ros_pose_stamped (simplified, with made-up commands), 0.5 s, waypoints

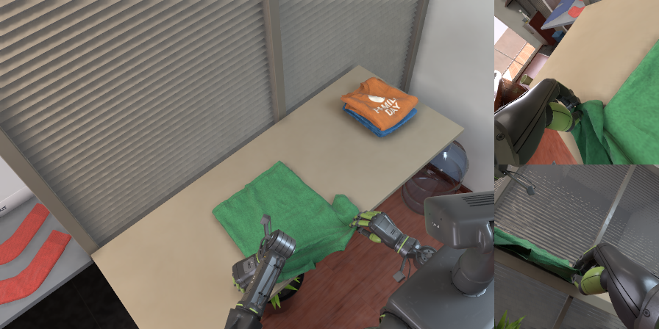R 376 -111 20, 80 23 -55, 57 0 82, 0, tips 16 47 121, 22 57 126, 3 55 124, -13 51 121, -27 52 109. L 463 247 21, 0 0 -100, -45 -89 0, 0, tips 16 -44 122, 21 -57 125, 4 -54 124, -13 -51 122, -28 -53 109. Base. Camera -46 475 1290, 53 -31 -79, -62 -77 -12
right_pose: {position: {x: 0.3755, y: -0.1109, z: 0.0196}, orientation: {x: 0.584, y: 0.659, z: 0.400, w: 0.254}}
right_gripper: {position: 0.0000}
right_thumb: {thumb_x: 0.0157, thumb_y: 0.0475, thumb_z: 0.1208}
right_index: {index_x: 0.0224, index_y: 0.0572, index_z: 0.1255}
right_middle: {middle_x: 0.0033, middle_y: 0.0552, middle_z: 0.1241}
right_ring: {ring_x: -0.0129, ring_y: 0.0510, ring_z: 0.1213}
right_little: {little_x: -0.0271, little_y: 0.0525, little_z: 0.1092}
left_pose: {position: {x: 0.4630, y: 0.2468, z: 0.0212}, orientation: {x: -0.973, y: 0.232, z: 0.001, w: 0.001}}
left_gripper: {position: 0.0000}
left_thumb: {thumb_x: 0.0158, thumb_y: -0.0437, thumb_z: 0.1220}
left_index: {index_x: 0.0213, index_y: -0.0571, index_z: 0.1254}
left_middle: {middle_x: 0.0039, middle_y: -0.0544, middle_z: 0.1245}
left_ring: {ring_x: -0.0128, ring_y: -0.0506, ring_z: 0.1218}
left_little: {little_x: -0.0278, little_y: -0.0531, little_z: 0.1093}
base: {forward: 0.0000, left: 0.0000, turn_left: 0.000}

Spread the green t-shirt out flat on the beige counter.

right_pose: {position: {x: 0.3733, y: -0.1110, z: 0.0210}, orientation: {x: 0.584, y: 0.659, z: 0.400, w: 0.255}}
right_gripper: {position: 0.0187}
right_thumb: {thumb_x: 0.0153, thumb_y: 0.0279, thumb_z: 0.1251}
right_index: {index_x: 0.0207, index_y: 0.0637, index_z: 0.1254}
right_middle: {middle_x: 0.0040, middle_y: 0.0637, middle_z: 0.1256}
right_ring: {ring_x: -0.0123, ring_y: 0.0629, ring_z: 0.1216}
right_little: {little_x: -0.0274, little_y: 0.0645, little_z: 0.1092}
left_pose: {position: {x: 0.4606, y: 0.2421, z: 0.0217}, orientation: {x: -0.973, y: 0.232, z: 0.001, w: 0.001}}
left_thumb: {thumb_x: 0.0187, thumb_y: -0.0650, thumb_z: 0.1117}
left_index: {index_x: 0.0199, index_y: -0.0405, index_z: 0.1184}
left_middle: {middle_x: 0.0048, middle_y: -0.0488, middle_z: 0.1221}
left_ring: {ring_x: -0.0128, ring_y: -0.0505, ring_z: 0.1218}
left_little: {little_x: -0.0278, little_y: -0.0530, little_z: 0.1094}
base: {forward: 0.0001, left: 0.0003, turn_left: 0.000}
